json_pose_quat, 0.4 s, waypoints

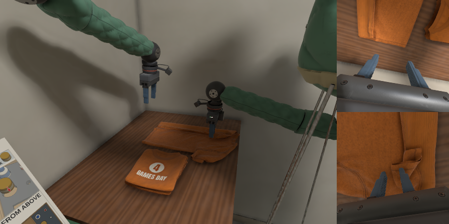R 547 -134 40, 3 2 -100, 48 -88 0, 30. L 767 58 212, 7 4 -100, -48 88 0, 66. Base. Camera 26 562 501, 71 -59 -38, -65 -76 -4
{"right": {"position": [0.547, -0.134, 0.040], "rotation": [0.004, -0.968, -0.250, -0.017], "gripper": 0.030}, "left": {"position": [0.767, 0.058, 0.212], "rotation": [0.040, -0.249, 0.968, 0.010], "gripper": 0.066}, "base": [0.000, 0.000, 0.000]}

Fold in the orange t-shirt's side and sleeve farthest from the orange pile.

{"right": {"position": [0.548, -0.134, 0.020], "rotation": [0.004, -0.968, -0.250, -0.018]}, "left": {"position": [0.766, 0.058, 0.212]}, "base": [0.000, 0.000, 0.001]}
